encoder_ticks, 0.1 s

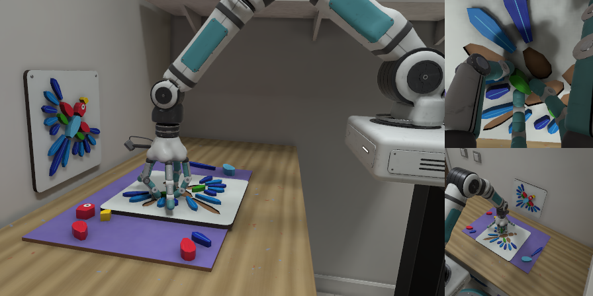R joints -4 44 98 0 38 142, 613 38 36, 0 0 -100, -74 -67 0, 31, tips 0 -24 146, 106 -35 135, 13 18 146, -14 20 146, -106 -35 135. Torso joints 689. Base. Camera 335 817 350, 17 -96 -23, -98 -18 5
2004,2548,3165,2048,2476,3659,31,0,-24,146,106,-35,135,13,18,146,-14,20,146,-106,-35,135,689,0,0,2048

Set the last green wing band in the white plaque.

2003,2549,3164,2048,2476,3660,31,0,-25,146,106,-35,136,13,19,146,-15,20,146,-106,-35,136,689,0,0,2048
